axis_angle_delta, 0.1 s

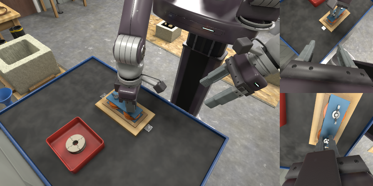R 517 15 65, -1 0 -100, -89 -46 1, 16. L 414 203 185, 36 -50 -79, -82 -57 -1, 66. Base. Camera 773 251 532, -51 -41 -75, -64 77 2

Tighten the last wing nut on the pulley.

right position: 0.0 0.0 0.0; rotation: -0.02 0.01 1.00 6.7; gripper: 4.0
left position: 0.0 0.0 0.0
base: 0.0 0.0 0.0
